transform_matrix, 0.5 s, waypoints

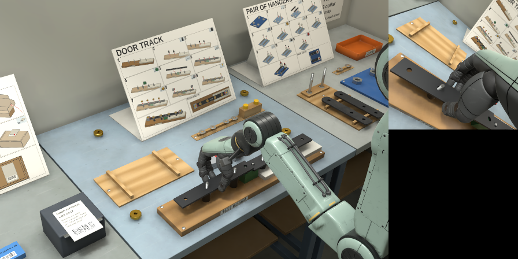R 508 88 923, 0 0 -100, 99 15 0, 33, tips 19 29 148, 31 81 150, 8 82 150, -13 52 68. Base. Camera -355 666 1812, 71 -41 -57, -48 -87 4
matrix: -0.154 0.988 -0.002 0.508 0.988 0.154 0.001 0.088 0.002 -0.001 -1.000 0.923; gripper: 0.033; thumb: 0.019 0.029 0.148; index: 0.031 0.081 0.150; middle: 0.008 0.082 0.150; ring: -0.013 0.052 0.068
base: 0.000 0.000 0.000

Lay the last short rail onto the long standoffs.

matrix: -0.154 0.988 0.000 0.508 0.988 0.154 0.002 0.088 0.002 0.000 -1.000 0.919; gripper: 0.019; thumb: 0.023 0.062 0.137; index: 0.029 0.063 0.144; middle: 0.007 0.065 0.144
